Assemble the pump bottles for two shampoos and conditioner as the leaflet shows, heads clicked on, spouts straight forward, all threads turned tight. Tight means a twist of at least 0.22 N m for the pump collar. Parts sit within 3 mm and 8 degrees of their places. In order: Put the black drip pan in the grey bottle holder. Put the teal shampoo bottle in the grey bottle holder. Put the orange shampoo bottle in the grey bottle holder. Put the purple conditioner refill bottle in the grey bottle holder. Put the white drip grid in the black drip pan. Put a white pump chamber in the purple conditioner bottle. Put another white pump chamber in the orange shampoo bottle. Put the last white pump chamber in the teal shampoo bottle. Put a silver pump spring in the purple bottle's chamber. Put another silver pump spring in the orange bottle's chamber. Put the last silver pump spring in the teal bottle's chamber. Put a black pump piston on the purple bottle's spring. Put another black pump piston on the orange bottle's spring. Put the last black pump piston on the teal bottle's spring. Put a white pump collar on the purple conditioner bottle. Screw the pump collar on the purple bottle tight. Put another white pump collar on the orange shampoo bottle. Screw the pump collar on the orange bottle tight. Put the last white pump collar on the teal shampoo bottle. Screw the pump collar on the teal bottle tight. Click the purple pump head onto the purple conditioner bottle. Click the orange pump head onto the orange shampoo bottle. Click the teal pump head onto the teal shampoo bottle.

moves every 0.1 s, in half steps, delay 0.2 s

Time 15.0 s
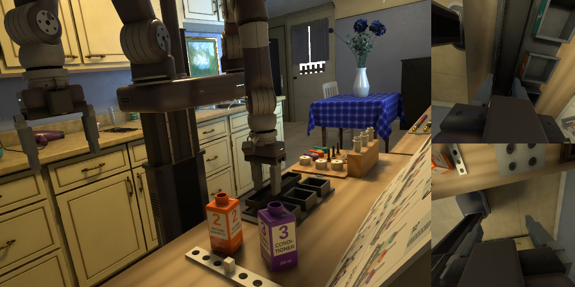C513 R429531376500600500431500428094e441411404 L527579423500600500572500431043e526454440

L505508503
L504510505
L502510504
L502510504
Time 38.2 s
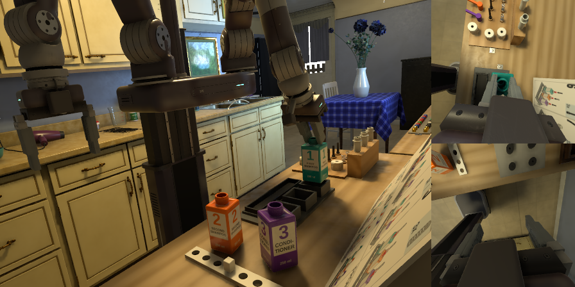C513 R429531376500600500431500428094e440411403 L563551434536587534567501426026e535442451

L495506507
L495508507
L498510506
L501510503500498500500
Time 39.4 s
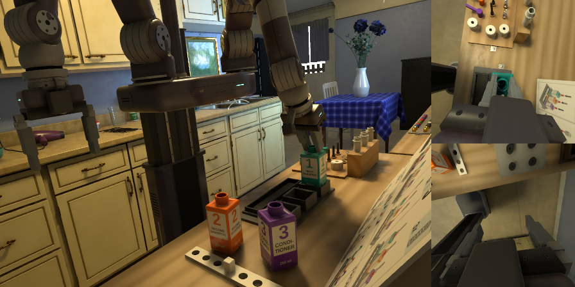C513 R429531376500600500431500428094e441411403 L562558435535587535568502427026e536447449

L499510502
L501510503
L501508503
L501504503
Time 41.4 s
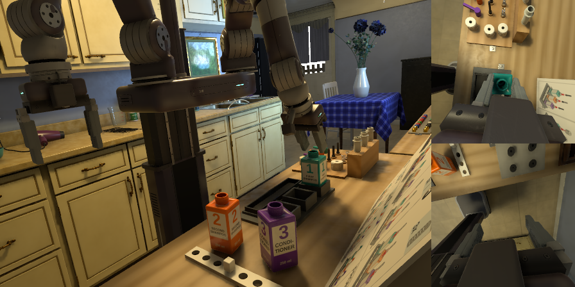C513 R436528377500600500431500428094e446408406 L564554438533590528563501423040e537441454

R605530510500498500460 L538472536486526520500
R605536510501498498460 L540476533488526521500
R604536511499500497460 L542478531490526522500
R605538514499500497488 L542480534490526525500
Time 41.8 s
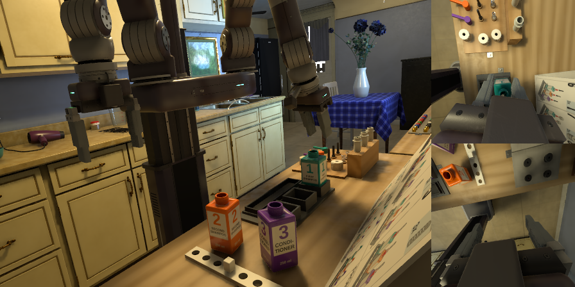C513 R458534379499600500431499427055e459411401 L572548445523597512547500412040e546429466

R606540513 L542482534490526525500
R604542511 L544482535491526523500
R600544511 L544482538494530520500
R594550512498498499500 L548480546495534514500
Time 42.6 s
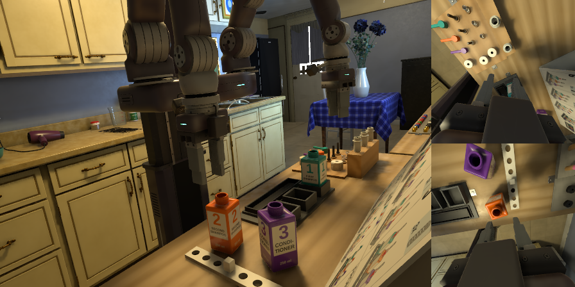C513 R496552382499600500432499427043e490428393 L591540461500600498508498400040e566420482

R499506502 L526480574501538498500
L520482580503538499500
L515482584504538498500
L512484584504538498500
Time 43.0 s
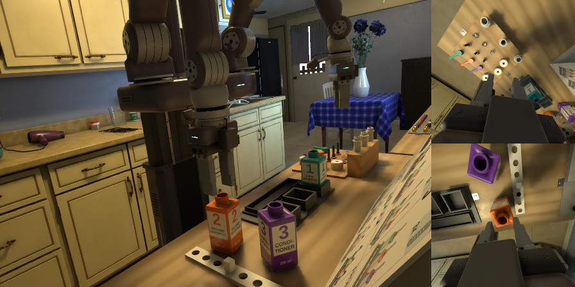C513 R497556382500600500432500427043e491430392 L598536475500600498480498402040e568416493

L512486584503538499500
L512486584503538499500
L516490579503538499500
L521496575503538499500
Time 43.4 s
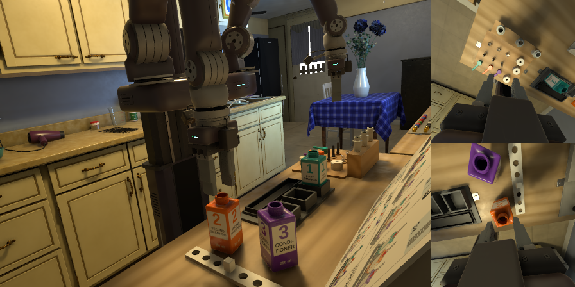C513 R497556382500600500432500427043e491430392 L602532495500600498451498413040e568414504

L520504563503532499500
L516516540503522499500
L510522521503512499500
hold
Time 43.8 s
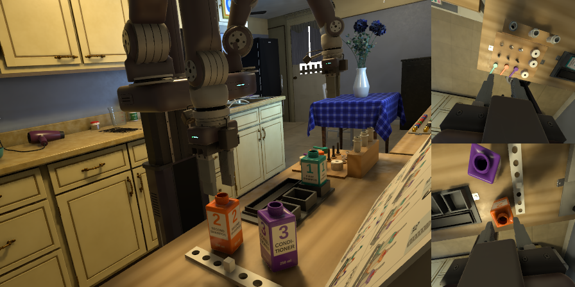C513 R497556382500600500432500427043e491430392 L606533507499600498434498425040e571415511

R497498501
L497498501
hold
hold
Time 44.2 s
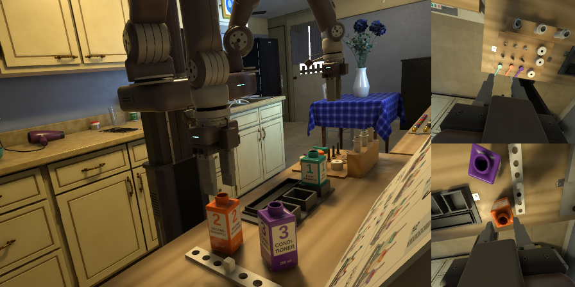C513 R497556382500600500432500427043e491430392 L607535509499600499432499427040e572417511

hold
R497498501 L497498498
hold
hold
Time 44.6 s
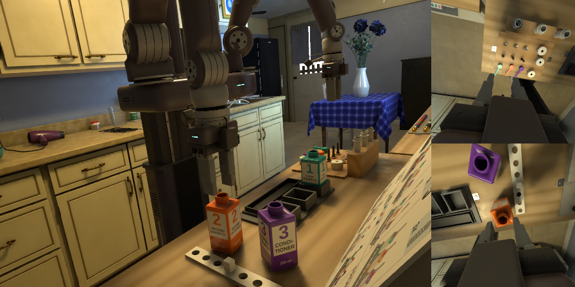C513 R497556382500600500432500427043e491430392 L607535509499600499432499427040e572417511

hold
R501512498
R503526495e514524476 Le498500499
R502532497501498498500
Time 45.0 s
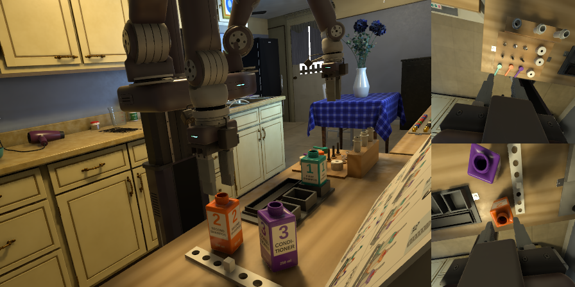C513 R497557382500600500432500427043e491431392 L606535509499600499432499427040e572417511

R500530500
R497518501
hold
R498498503498500499477
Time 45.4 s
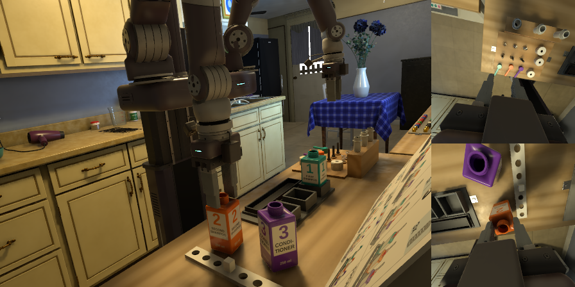C513 R498563382500600500432500426043e494436387 L606535508499600499432499427040e572417511

R499498502
hold
hold
hold
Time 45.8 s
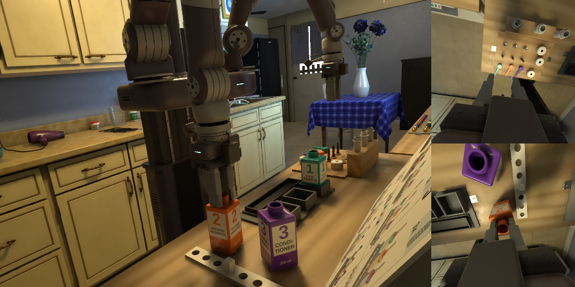C513 R498563382500600500432500426026e494436388 L606535509499600499432499427040e572417511

R497500501500500500493
R497500501500500500504
hold
hold
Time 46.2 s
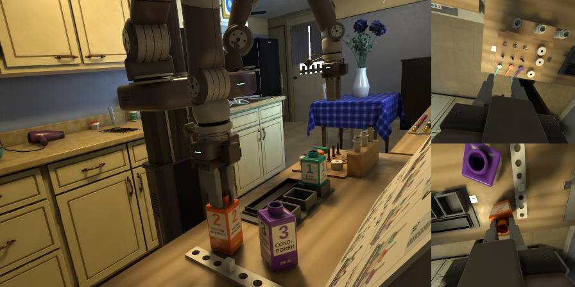C513 R498563382500600500432500426026e494436387 L606535509499600499432499427040e572417511

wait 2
R502478501
R510458507500502500500
R533448526500504500500e514452546
R558448543500506500500e528456565 Le504500498
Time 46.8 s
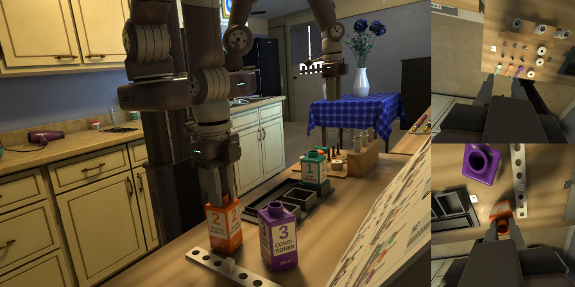C513 R499558382500600500432500427026e494432390 L606535508499600499432499427040e572417511

R575458557500506500500e541470570
R586470562502508501500e552482565
R590482563503508499500e554492562
R589488562501508498500e548498558
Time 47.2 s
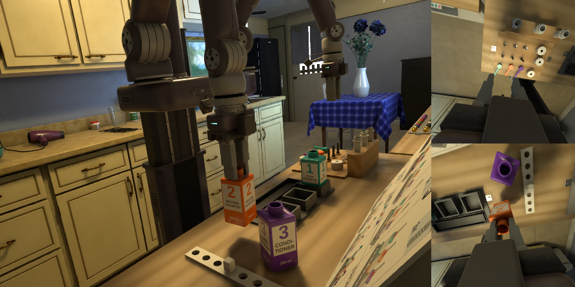C513 R514550393499600499428499430026e502425404 L606535509499600499432499427040e572416511

R588492563501508498500e545502558
R588494563501508498500e544506555
R586498562501508498500e544514552
R581502559501506498500e540518547
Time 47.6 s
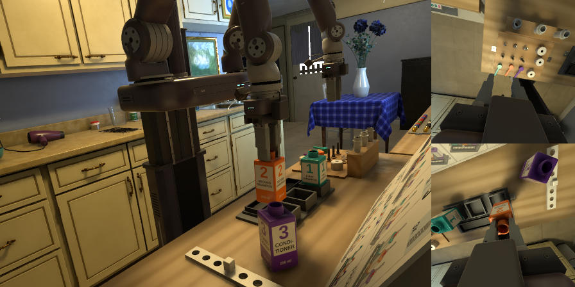C513 R531548404499600499425499434026e512426417 L607535509499600499432499427040e572416511

R556512542501504498500e532524527
R533520523e524522514
R510514510502502497500e512514504
R501504503e504504501
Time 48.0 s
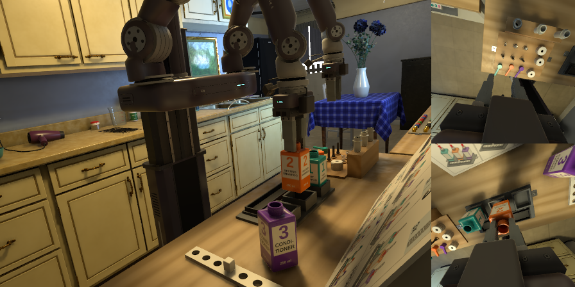C513 R546550415499600500422499437026e520430424 L607535509499600499432499427040e572416511

hold
hold
hold
R496502502
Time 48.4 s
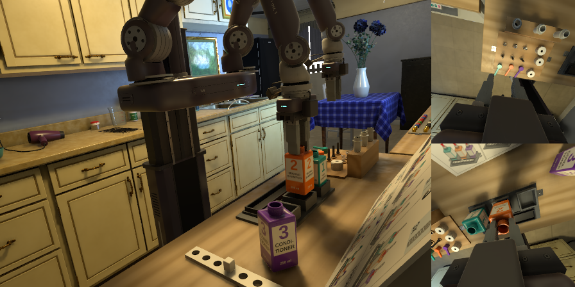C513 R547551416500600500422500438026e520430424 L606535509499600499432499427040e572416511

R496506502
R493508503498498499500
R493508503
R496508502
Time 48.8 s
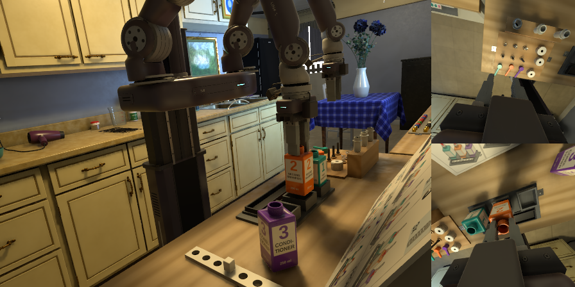C513 R547552416500600500422500437026e521431424 L607535509499600499432499427040e572416511

R497508501
R497508501
R497510501
R498510499
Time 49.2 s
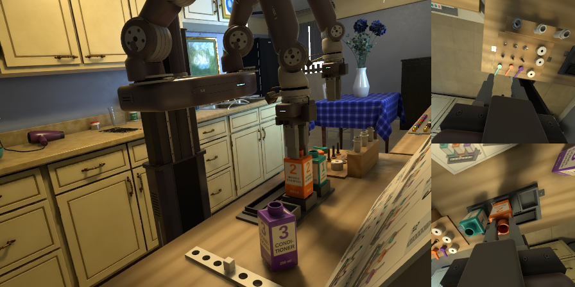C513 R546554416501600500422500437026e522433424 L607535509499600499432499427040e572416511

R498508499
R497508501
R497508501
R496508499
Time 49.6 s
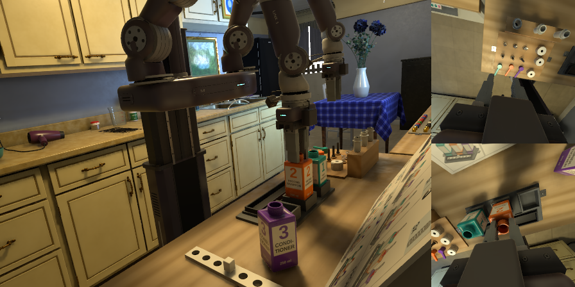C513 R546557416500600500422500437026e523435424 L607535509499600499432499427040e572416511

R496508499
R497510501
R497510501
R497508501
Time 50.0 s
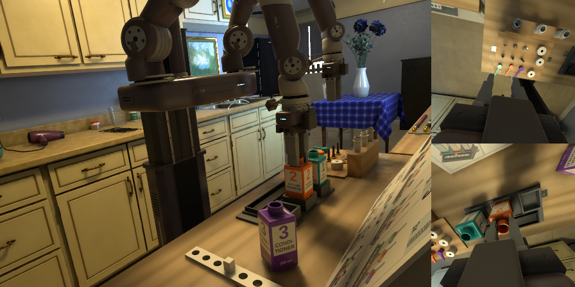C513 R546559416501600500422500437026e524437424 L607535509499600499432499427040e572416511

R497508501
hold
R497498501
hold
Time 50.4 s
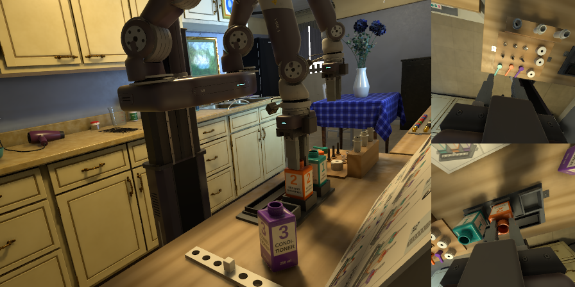C513 R546561416501600500422500437026e524438424 L606535509499600499432499427040e572416511

hold
hold
hold
hold
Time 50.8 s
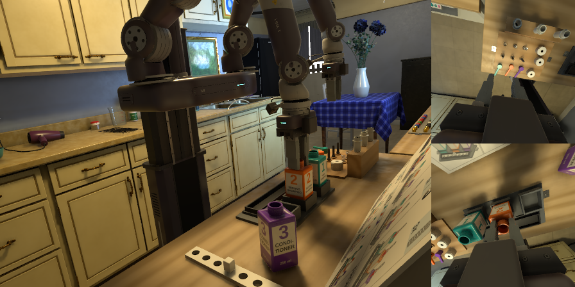C513 R546561416501600500422500437026e524438424 L607535509499600499432499427040e572416511

R496498499500500500514
hold
hold
hold
R498496499
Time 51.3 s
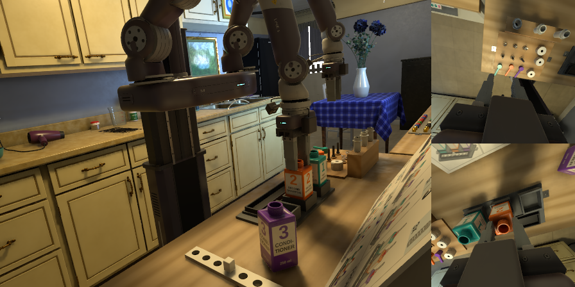C513 R546560416500600500422500437040e524438423 L607535509499600499432499427040e572416511

R498478499
R495460494
R481454467500496500500
R466456437502494501500
R457468414502494501500
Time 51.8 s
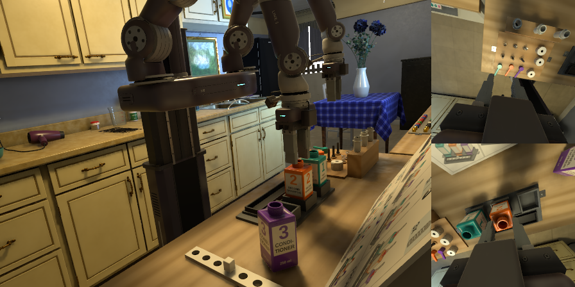C513 R545554413501600499423500436040e520432422 L607535509499600499432499427040e572416511

R452480404500494500503
R449490401499492502500
R449494401499492502500
R449498401499492502500
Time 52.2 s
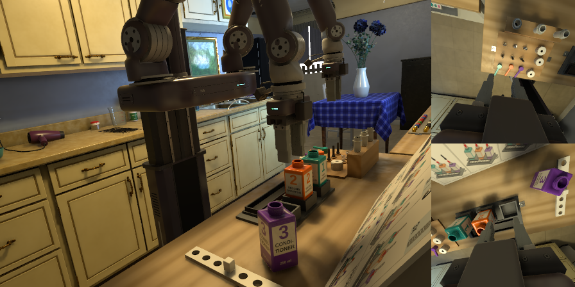C513 R535549394500600500426501432043e511429409 L606535508499600499432499427040e572416511

R449502401499492502500
R450510404499492502500
R454520412497494501500
R468528441497496501500
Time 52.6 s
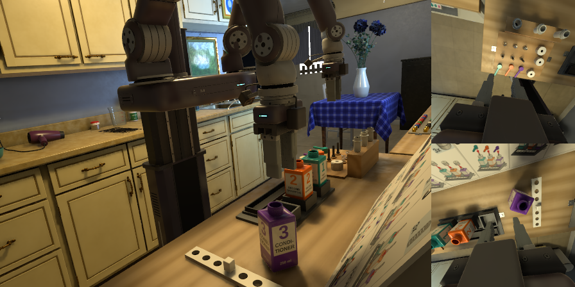C513 R524550371500600501431501428043e503432396 L606535509499600499432499427040e572416511

R483532471
R494522491
hold
hold
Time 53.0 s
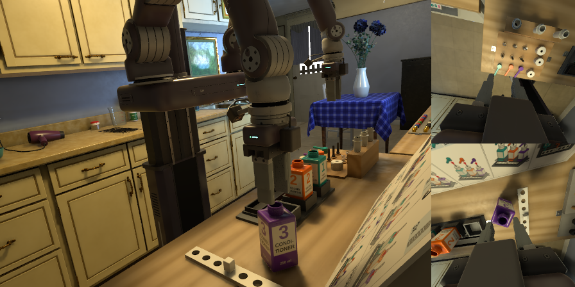C513 R521556365499600500432500427043e501437390 L606535508499600499432499427040e572416511

hold
R498512503
R498526503501498498500
R499532502
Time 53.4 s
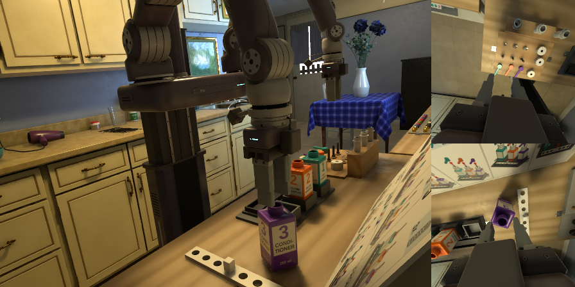C513 R521557365499600500432500427043e502438390 L606535509499600499432499427040e572416511

R500528500
R499516502498500499500
hold
hold
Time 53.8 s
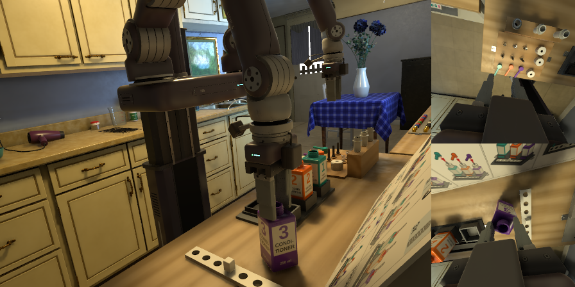C513 R521563365500600500432500426043e503443389 L606535508499600499432499427040e572416511

R497498501500500500477
hold
hold
hold
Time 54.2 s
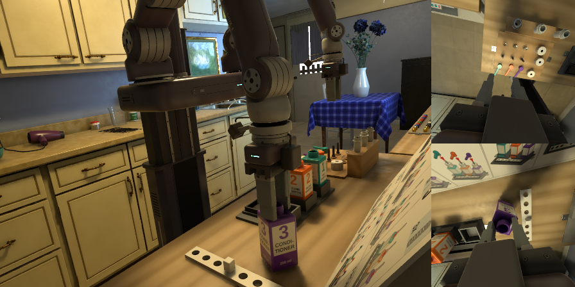C513 R521562365500600500433500426026e503443389 L606535509499600499432499427040e572416511

hold
R499500502500500500493
R499500502500500500504
hold
hold
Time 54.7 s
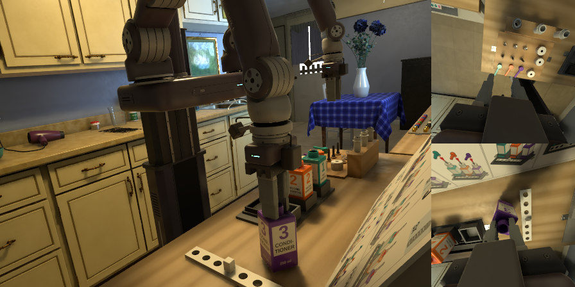C513 R521563365500600500432500426026e503443389 L606535509499600499432499427040e572416511

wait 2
R498482503
R499462512500496500500
R508448535500484500500
R515448559500474500500
